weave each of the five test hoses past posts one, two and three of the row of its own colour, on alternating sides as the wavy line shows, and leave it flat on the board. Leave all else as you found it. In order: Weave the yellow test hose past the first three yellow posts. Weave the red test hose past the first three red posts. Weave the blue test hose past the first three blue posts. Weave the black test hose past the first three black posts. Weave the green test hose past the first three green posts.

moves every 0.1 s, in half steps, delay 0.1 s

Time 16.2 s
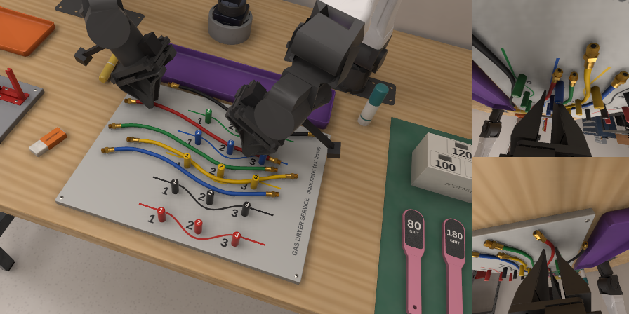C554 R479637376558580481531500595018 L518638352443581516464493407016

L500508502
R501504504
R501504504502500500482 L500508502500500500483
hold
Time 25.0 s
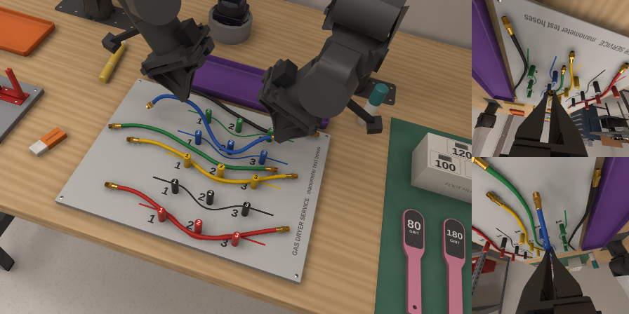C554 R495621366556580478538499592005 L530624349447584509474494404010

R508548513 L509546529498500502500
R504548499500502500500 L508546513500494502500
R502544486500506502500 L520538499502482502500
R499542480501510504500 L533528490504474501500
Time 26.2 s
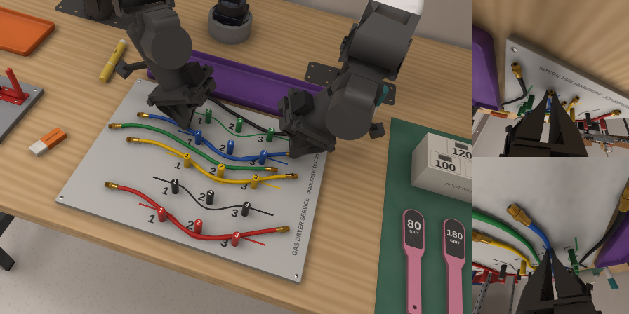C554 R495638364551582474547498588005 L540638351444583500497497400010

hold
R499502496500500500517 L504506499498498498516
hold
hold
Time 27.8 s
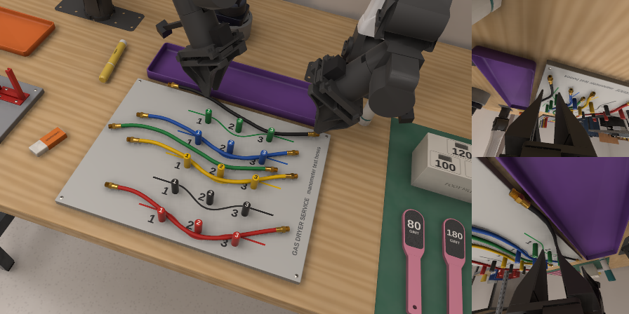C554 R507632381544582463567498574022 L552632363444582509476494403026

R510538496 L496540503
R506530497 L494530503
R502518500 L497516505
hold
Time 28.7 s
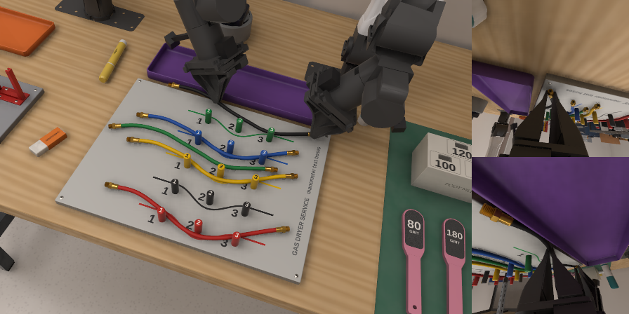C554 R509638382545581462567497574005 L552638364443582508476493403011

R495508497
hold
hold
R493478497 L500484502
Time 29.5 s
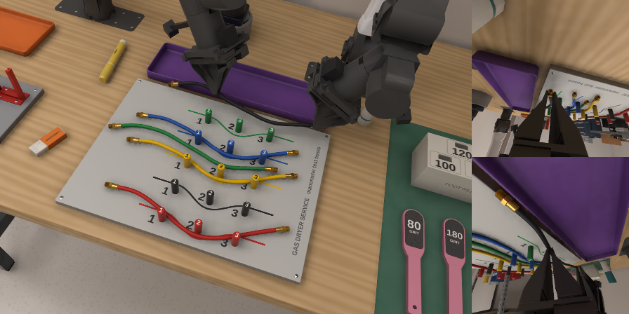C554 R508630382543582463568497573005 L552631364444582510475494403010

R481418446498492498500 L469434463
R471452422498488500500 L453460437500498498500
R465482402498484500500 L441480417500496498500
R459498389500480500500 L433492406500496498500
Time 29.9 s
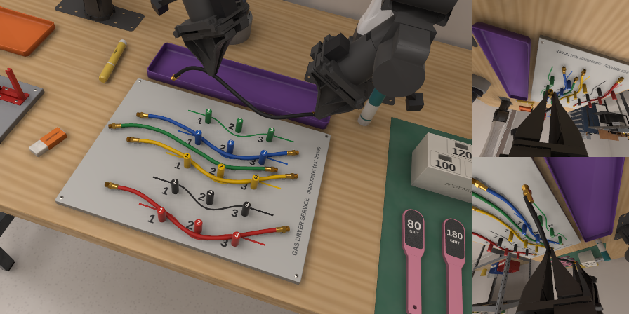C554 R505613372546581464564498577005 L546618356444582508476493403010

R456500384500480500500 L431494402500496498500
R451498380500480500500 L428496401499496496500
R448498387500480500500 L427498403
R453502404500482500500 L433504418502498498500
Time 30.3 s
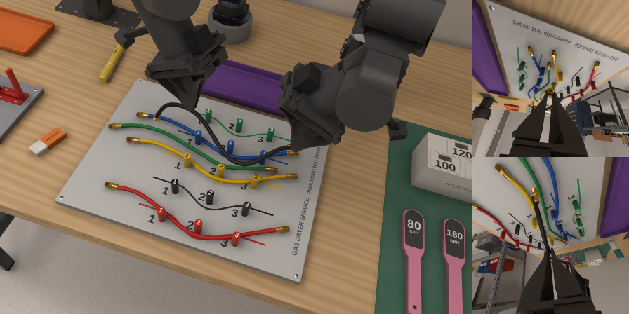C554 R497613350550581470553499585005 L533617337445583506479493402010

R464512431500486500500 L449512438502498498500
R481528471 L470532469
R501544504 L487550494
R510556523502498500500 L499556520502500500500
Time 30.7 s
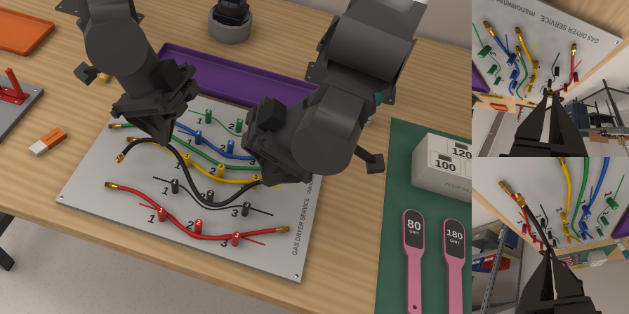C554 R489615336552581474545500589005 L523619323446584504480493402010

R508562523 L506554535
R504558513 L507550531500498502500
R502552502 L508542513500496502500
R500540488496502503500 L519532495500488502500
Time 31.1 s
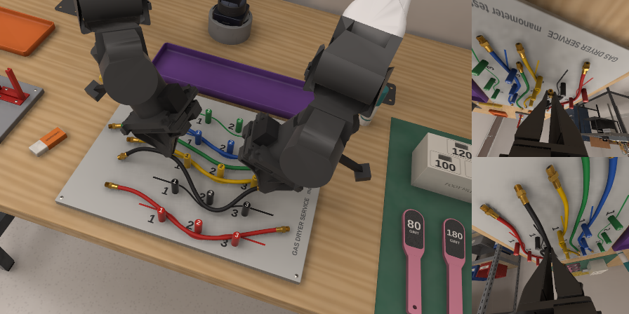C554 R490628340552582477544498590005 L524630328447584505481494402010

R501534480499504504500 L533524488502482502500
R496532474503506506500 L540522485504478501500
R499528480 L532516486504480501500
R500522486503502504500 L521512490502486502500
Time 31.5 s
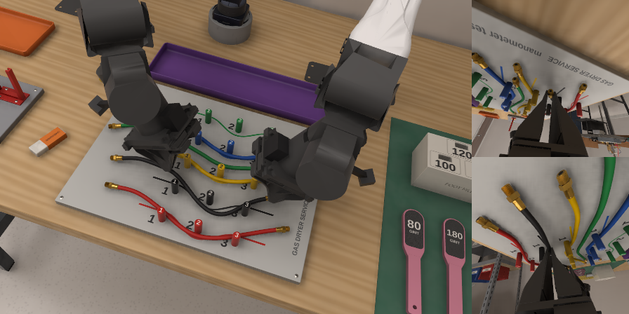C554 R489635337549583475547499588005 L530636326446584501492495400010

R499516492 L510510496
hold
L500502498
L500502498
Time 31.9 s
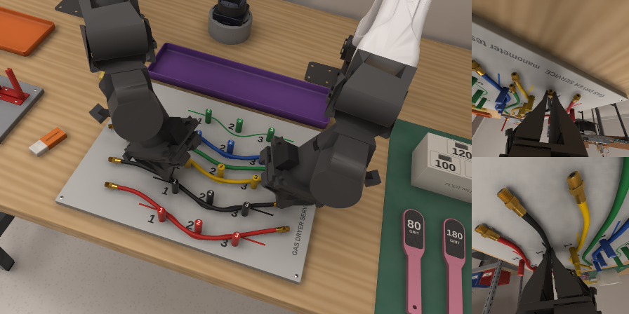C554 R489638336547585476548498588005 L533638325446584498497497400010

R501502494
R501502494498500498518 L500502498500498502510
hold
L500502498500500500500
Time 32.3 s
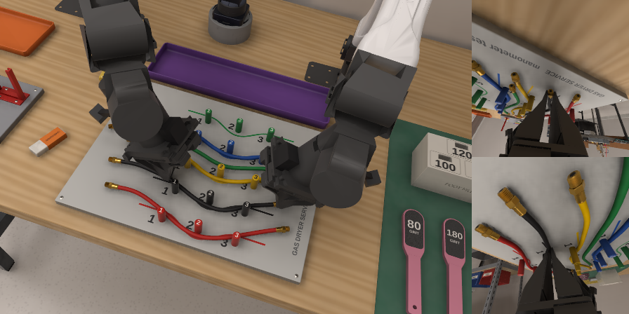C554 R489638336548585476548499588014 L533638325446584498498497400010

L500502500
R500500500 L502498498
R500478502 L502476498
R499456504 L500454498
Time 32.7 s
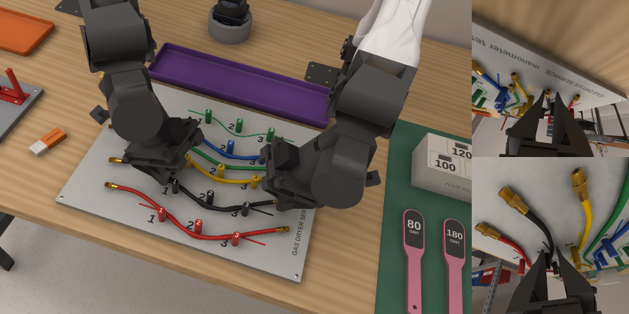C554 R489638335548584475548499588023 L533638325446584498498497400020

R491442516498498498500 L495446505498498498500
R483444533497492496500 L485452519497496496500
R474462561495484495500 L472470541497494494500
R461484584495480493500 L463486555497494492500
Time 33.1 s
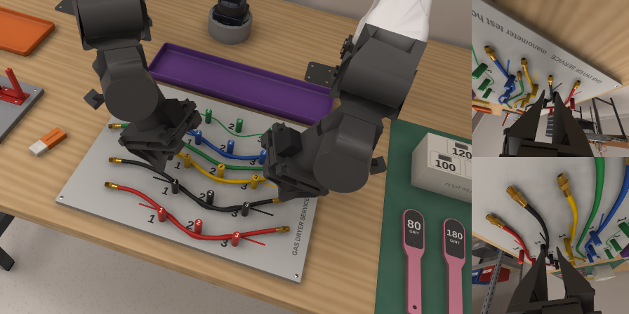C554 R488630339549584476546499589023 L531630327447585498499497400020

R451498595496478490500 L460498562498492490500
R453504591498478490500 L459504560498492490500
R466514573497482492500 L466514548497492492500
R480526550497488494500 L471524535497494494500
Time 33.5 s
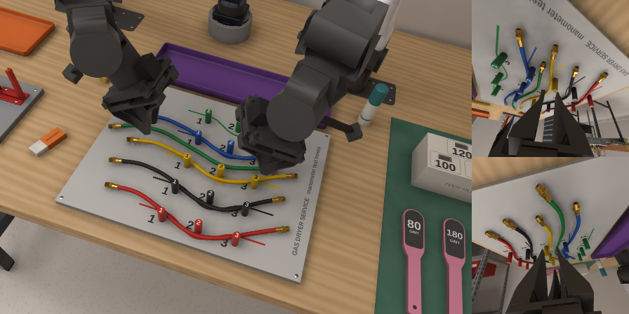C554 R479628356556581482533499595023 L523628338452588494503495400020

R494540525 L481538517
R504546510500496498500 L487546506
R506538501 L490544504
R506528501 L494532501
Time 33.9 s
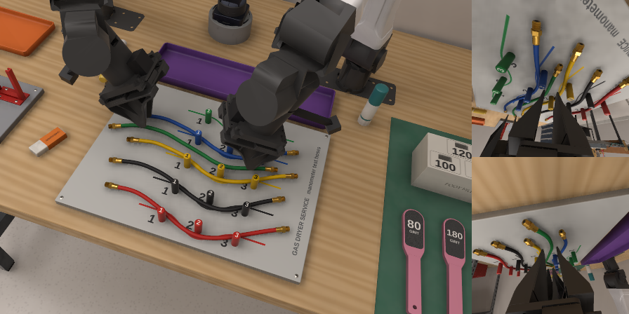C554 R477635362559579484527499596023 L519635343454588492506494400020

R505518503
L500508502
hold
hold
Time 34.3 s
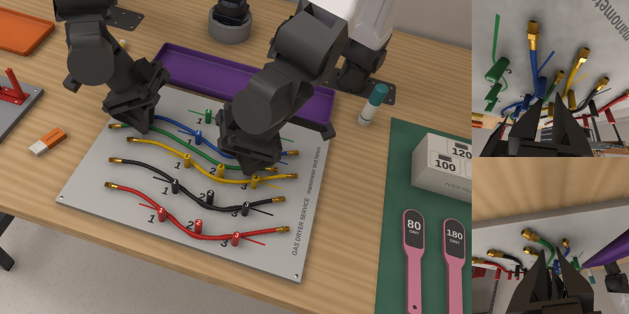C554 R478638362559579484527500596023 L518638343454588492506494400020

R503504504502500500477 L500508502502500498480
hold
L500508498
hold
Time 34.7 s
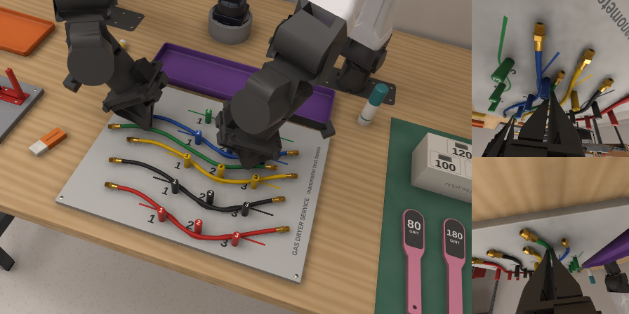C554 R478638362559579484527499596005 L518638344454589493506496400005

hold
hold
R502480502 L501482492
R502450502 L500454490
R504418501 L501424494
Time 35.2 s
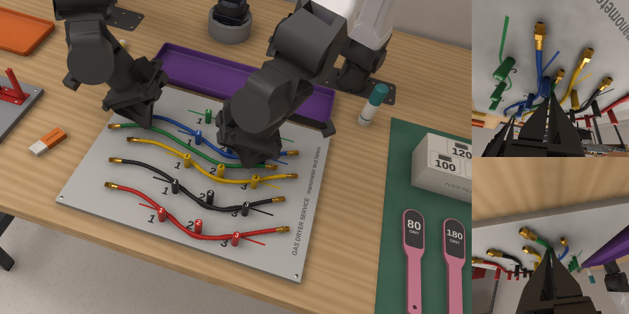C554 R478636363559579485527498596005 L518636344455589494506496400005

R511398502496504499500 L502408498
R530406511498516500500 L516412513496502499500
R554430521500528500500 L534432531497506496500
R576458530502540500500 L547462551499508496500
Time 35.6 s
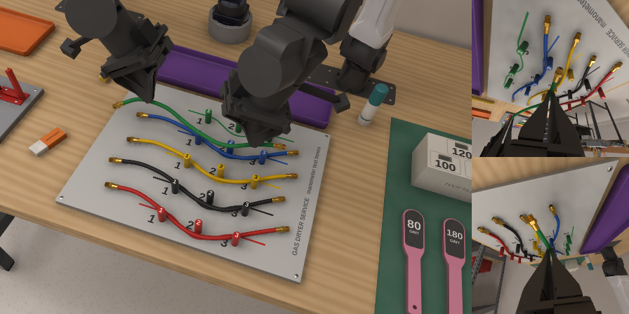C554 R482620364558579481533499594005 L520621345455589494504495400005

R585476532500546500500 L552486558499508496500
R587490534500546498500 L555504560499508494500
R583500533500540498500 L548512555499508494500
R563512534500528498500 L534530543
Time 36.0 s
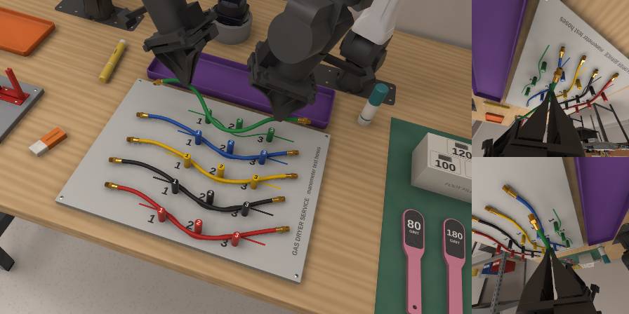C554 R498617371549580466560497580005 L531618356459591496499495400005

R541520536 L518548532
R524536534500504498500 L510554533
R517546528 L508550537
R509552515498498498500 L504546526
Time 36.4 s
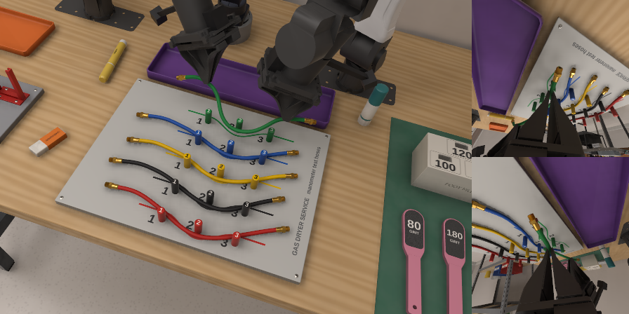C554 R505623378545581462568497574005 L535627364460592496498495400005

R500550502498492498500 L499544508500498502500
R483548497500482500500 L495536493502492502500
R469544499503472504500 L495528485503486504500
R459536499503470506500 L498520486505484503500
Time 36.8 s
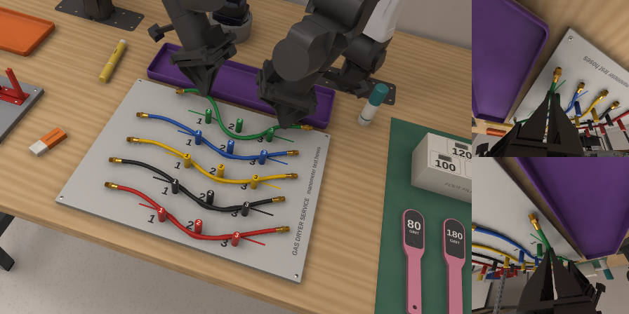C554 R503632379548581466561497579005 L535635365460591495501495400005

R465528498501472504500 L503516493504486501500
R477520498500480502500 L502512498502490502500
R489516498 L500510498
L498506498
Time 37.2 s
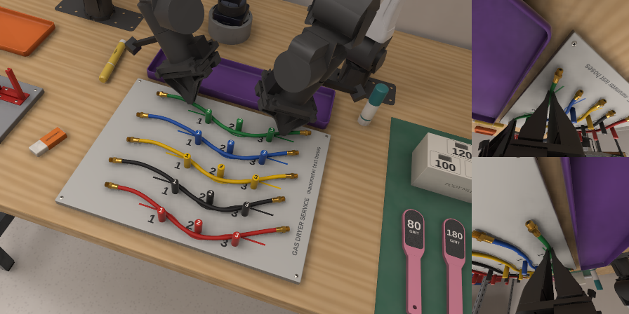C554 R496637379550583474548498588005 L536638364459591494509498400005

hold
L500504498500498500500
hold
hold
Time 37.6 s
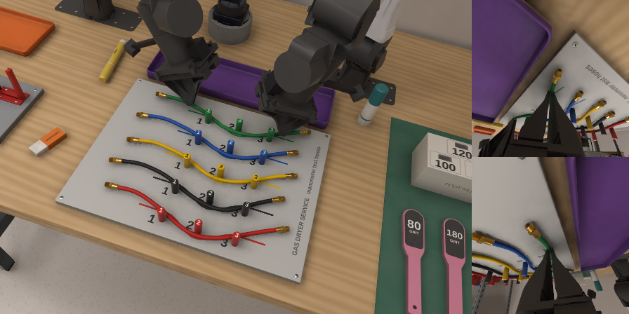C554 R496638379550583475548498588005 L535638364459591494510498401005

hold
hold
hold
hold
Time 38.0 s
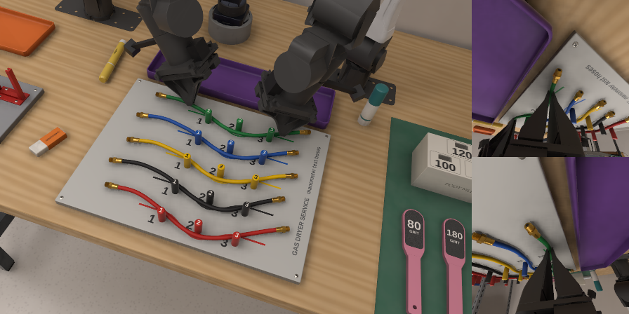C554 R496638379550583474548498588005 L536638364459591494510498401005

hold
hold
hold
hold
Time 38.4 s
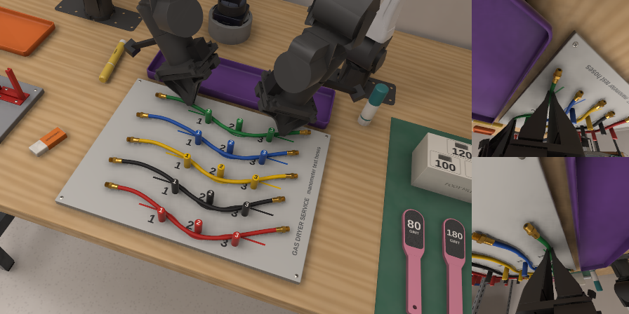C554 R496638379550583474548498588005 L536638364459591494510498401005

hold
R500504498500500500521 L500504498500500500521
hold
R500502500
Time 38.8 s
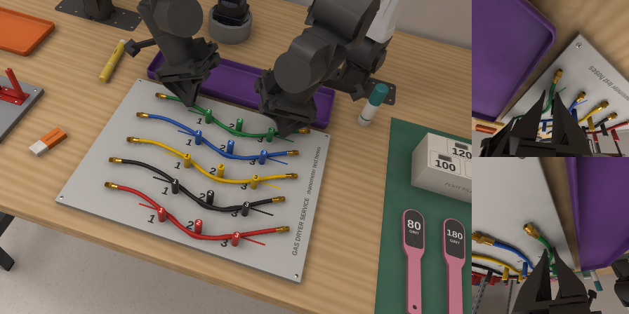C554 R496638379550583474548498588023 L536638365458591497509501400025

hold
R498498498 L499500484
R496486501 L498486486
R494468503 L500468486
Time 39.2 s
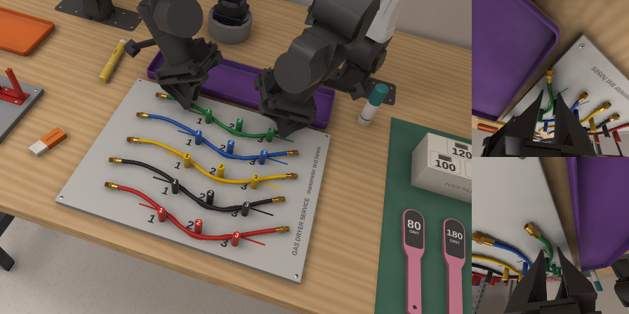C554 R496638379550583475548498588026 L535638365459591497509501400026

R490440504 L506444485
R483422509 L516428487
R463422522 L534424484
R447434533 L546430486498498498500
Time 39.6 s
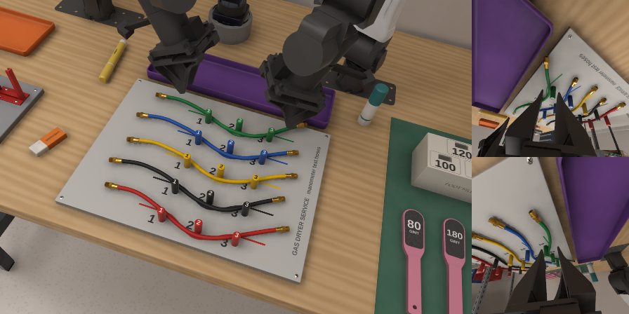C554 R493627380550583474548498588026 L537627363459591494510498400026

R448452531 L543446489
R464472524 L532464495
R480488516502498502500 L516482497
hold
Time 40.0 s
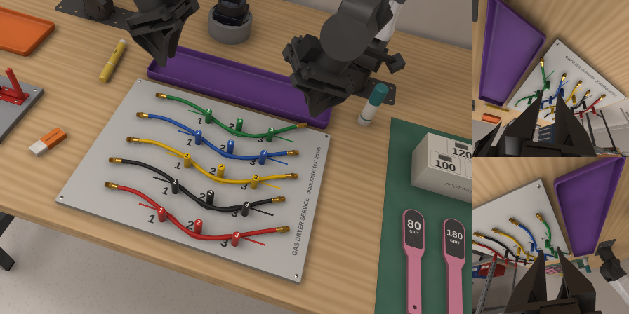C554 R485618385550583474548498588026 L545618361460591494510498401026

hold
hold
hold
hold
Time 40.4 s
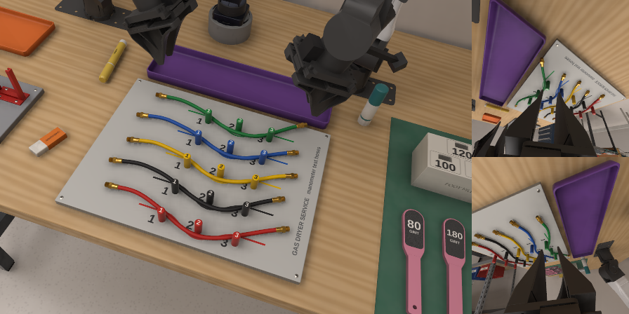C554 R484618386549583475547498588026 L545618361460591494511498401026

hold
hold
hold
hold
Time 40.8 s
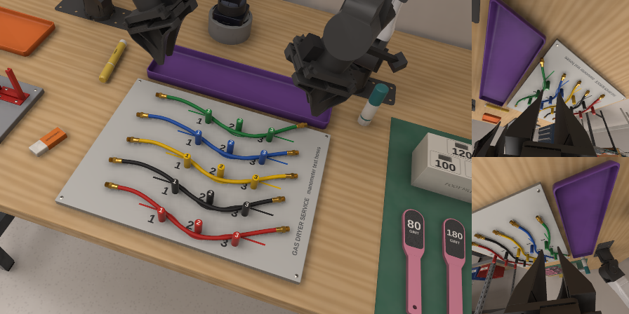C554 R484618386549583475547498588026 L545618361460591494511498401026

done
